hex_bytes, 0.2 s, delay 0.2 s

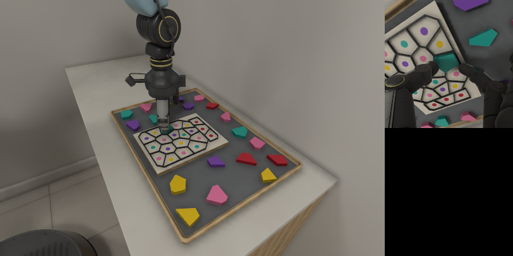R -80 382 532, 0 100 0, -3 0 100, 36, tips 0 -31 176, 30 111 167, 0 28 178, -30 111 167. Camera 444, 1 62 79, 100 -2 0

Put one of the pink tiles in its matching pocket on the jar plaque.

90E9D27BD7FB8017DBA6580080080080081D7EA8008008008008077F3
